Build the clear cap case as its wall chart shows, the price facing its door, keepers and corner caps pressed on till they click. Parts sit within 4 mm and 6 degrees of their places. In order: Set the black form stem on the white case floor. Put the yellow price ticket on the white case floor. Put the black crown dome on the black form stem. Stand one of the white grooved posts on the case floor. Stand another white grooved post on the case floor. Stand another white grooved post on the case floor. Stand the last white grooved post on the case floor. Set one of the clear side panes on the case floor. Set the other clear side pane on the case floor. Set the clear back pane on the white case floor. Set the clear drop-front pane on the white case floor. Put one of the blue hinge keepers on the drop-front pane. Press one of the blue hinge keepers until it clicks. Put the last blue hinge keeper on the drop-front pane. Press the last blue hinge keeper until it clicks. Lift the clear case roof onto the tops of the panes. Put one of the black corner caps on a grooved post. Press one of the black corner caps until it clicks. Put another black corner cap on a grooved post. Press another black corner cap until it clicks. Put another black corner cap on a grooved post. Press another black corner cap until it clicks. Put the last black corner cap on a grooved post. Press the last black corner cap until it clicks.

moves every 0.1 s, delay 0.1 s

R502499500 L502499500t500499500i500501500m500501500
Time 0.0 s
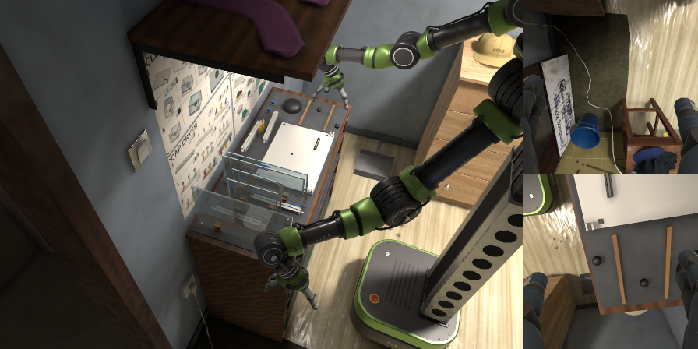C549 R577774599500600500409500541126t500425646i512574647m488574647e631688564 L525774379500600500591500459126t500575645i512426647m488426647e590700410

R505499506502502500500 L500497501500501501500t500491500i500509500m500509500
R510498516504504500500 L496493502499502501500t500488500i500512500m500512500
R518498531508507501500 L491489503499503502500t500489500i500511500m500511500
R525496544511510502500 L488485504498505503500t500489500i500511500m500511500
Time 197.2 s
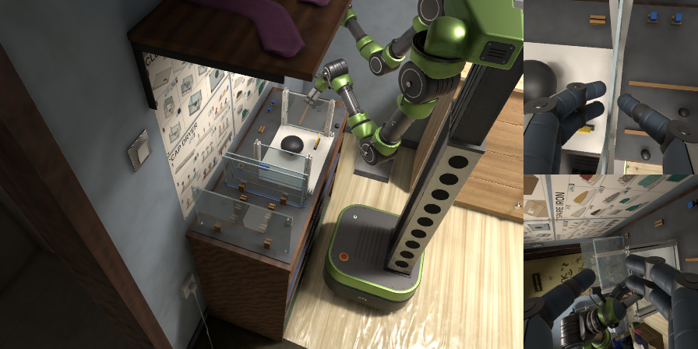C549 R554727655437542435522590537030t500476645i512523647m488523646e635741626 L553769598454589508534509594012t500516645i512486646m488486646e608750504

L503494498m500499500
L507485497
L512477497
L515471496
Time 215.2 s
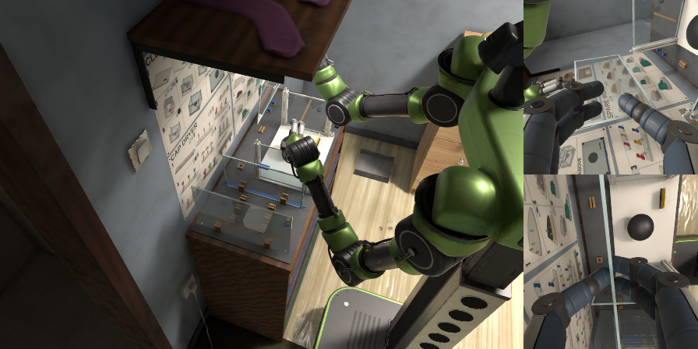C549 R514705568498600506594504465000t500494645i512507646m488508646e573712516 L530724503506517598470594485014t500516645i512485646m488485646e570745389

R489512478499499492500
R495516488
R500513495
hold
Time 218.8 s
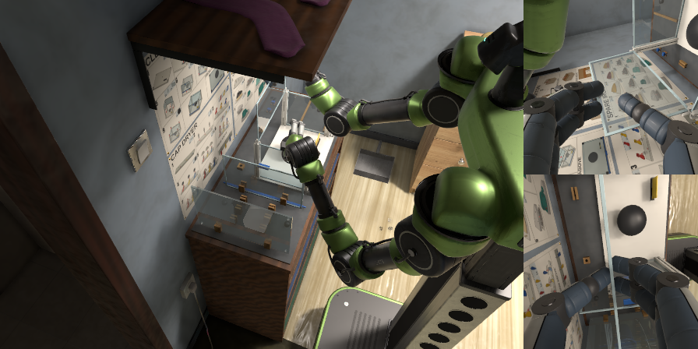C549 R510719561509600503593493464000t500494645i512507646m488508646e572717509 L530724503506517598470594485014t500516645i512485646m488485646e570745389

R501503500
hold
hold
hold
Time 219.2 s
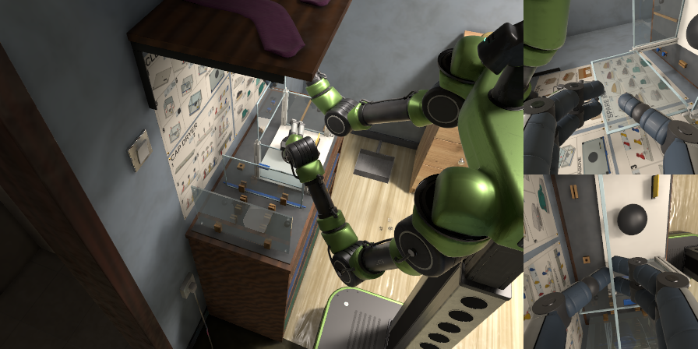C549 R510721562508600502593493464000t500493645i512507646m488508646e573718510 L530724503506517598470594485014t500516645i512485646m488485646e570745389

R501506498
R502514499
R502523499
R502528499501500501500
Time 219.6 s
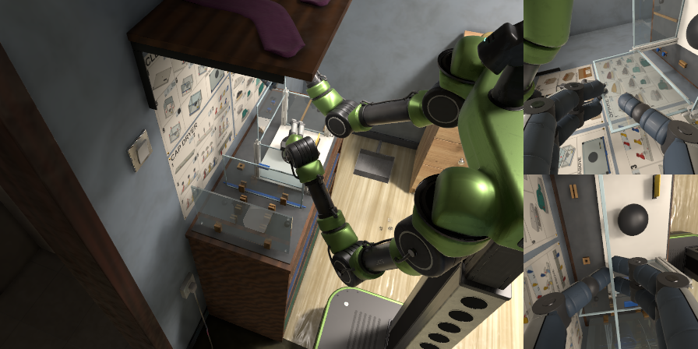C549 R511725562508600501593493464000t500493645i512507646m488508646e574720509 L530724503506517598470594485014t500516645i512485646m488485646e570745389

R501535498
R501541498
R501545498
R501547498
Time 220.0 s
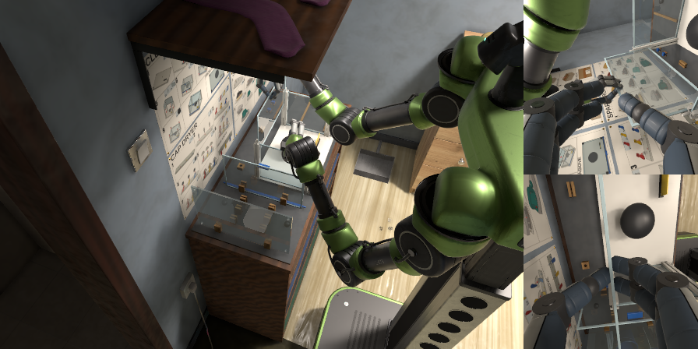C549 R511738562507600502593494464000t500493645i512507646m488508646e578726505 L530724503506517598470594485014t500516645i512485646m488485646e570745389

R501548498
R501548498
R501547498
R501544498
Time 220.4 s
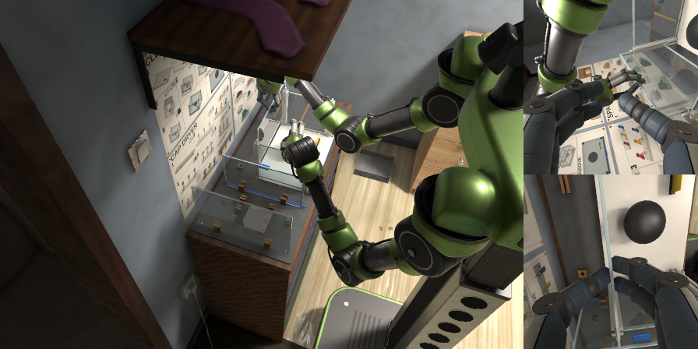C549 R511753562508600502593494464000t500493645i512507646m488508646e582730502 L530724503506517598470594485014t500516645i512485646m488485646e570745389

R501535498
R501523499
R501515499
R501509499
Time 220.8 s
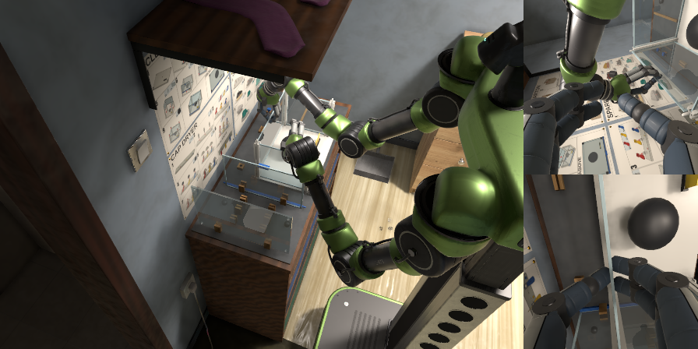C549 R511765562507600502593494464000t500493645i512507646m488508646e585733499 L530724503506517598470594485014t500516645i512485646m488485646e570745389

R501505498
hold
hold
R501500498500500500500t500515493i500483491m500486494
Rt500505498i500494497m500495498
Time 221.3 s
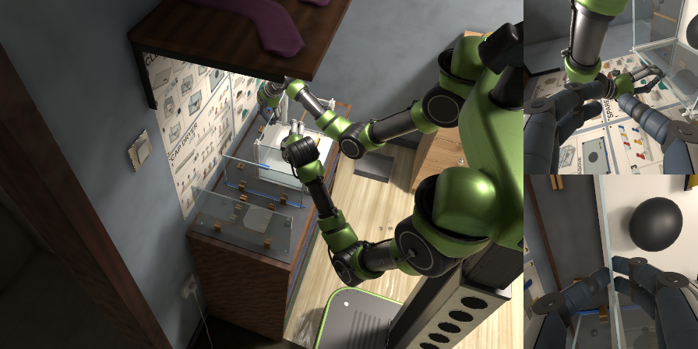C549 R511767562507600502593494464000t500493645i512507646m488508646e586734499 L530724503506517598470594485014t500516645i512485646m488485646e570745389

Rt500499500i500501500m500501500
Rt500498500i500502500m500502500
Rt500497500i500503500m500503500
Rt500496500i500504500m500504500
R500499499t500491500i500506500m500507500
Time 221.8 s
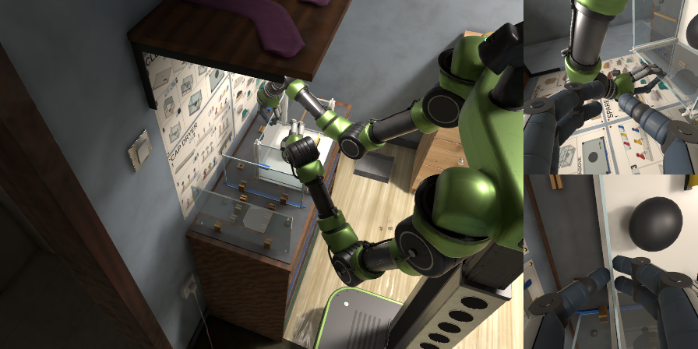C549 R511767562507600502593494464003t500491645i512510647m488511646e586734499 L530724503506517598470594485014t500516645i512485646m488485646e570745389

Rt500493500i500504500m500504500
Ri500503500
hold
R501497499
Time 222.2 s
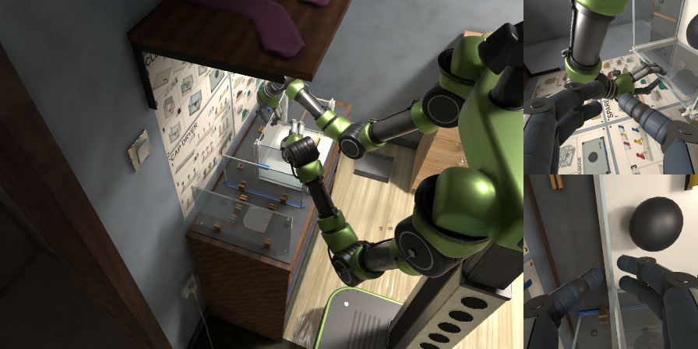C549 R511767562507600502593494464015t500483645i512515647m488515646e585734499 L530724503506517598470594485014t500516645i512485646m488485646e570745389

R500488499
R499477498
R498469498
R499468497
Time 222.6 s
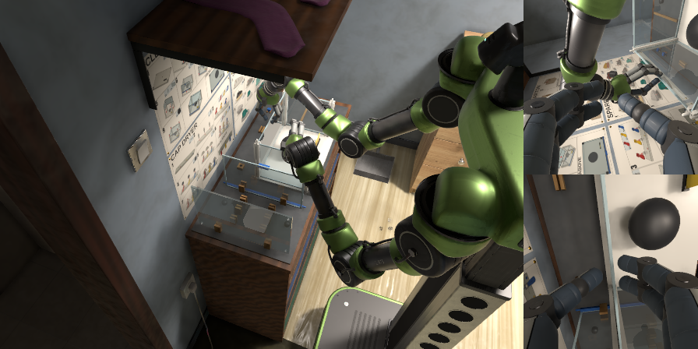C549 R510763562507600502593494464015t500483645i512516647m488515646e585733499 L530724503506517598470594485014t500516645i512485646m488485646e570745389

R499476498
hold
hold
hold
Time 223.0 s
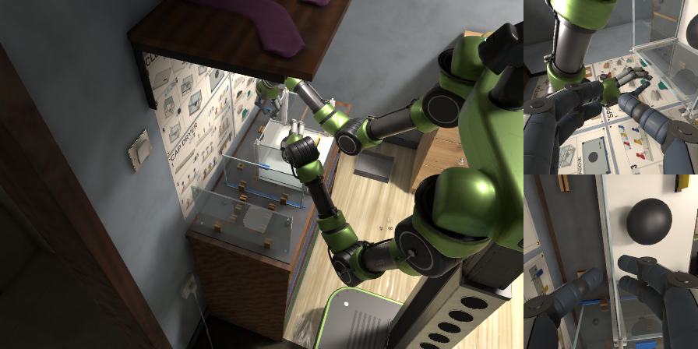C549 R510756562507600502593494464015t500483645i512516647m488515646e583731501 L530724503506517598470594485014t500516645i512485646m488485646e570745389

hold
R502497488501493501500t500491500i500509500m500509500 L490499492500496499500
R504495476502484501500t500484500i500517500m500517500 L477498485499490498500
R505494462504474502500 L460498476498483497500
R507493453505467502500i500510500 L447497469497478497500
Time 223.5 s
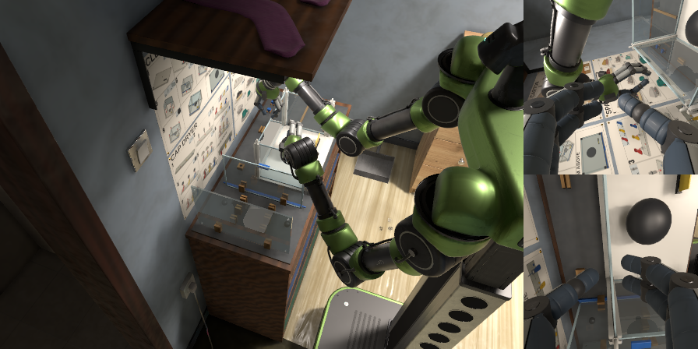C549 R510755559506600503595495471028t500476645i512522647m488521646e584733499 L527724502502518598472594484014t500516645i512485646m488485646e569745389

R507492448506464503500m500504500 L438498464497475496500
R508492447506462503500 L434498462497473496500
R507493447506462504500 L435498463497472496500
R505494446506462504500 L439497465498473496500
